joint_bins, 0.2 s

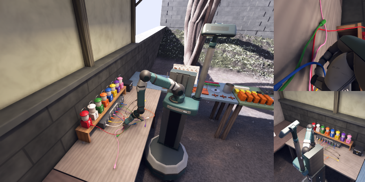R joints 56 58 124 -51 -48, 323 -411 784, -18 -53 -83, 94 -33 1, 0, tips 18 38 104, 19 52 106, 7 43 64. Torso joints 688. Base. Camera 1144 123 1752, -77 -38 -51, -45 89 2

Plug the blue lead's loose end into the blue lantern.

125 106 132 150 144 0 128 128 128 128 128 128 128 129 128 128 128 128 128
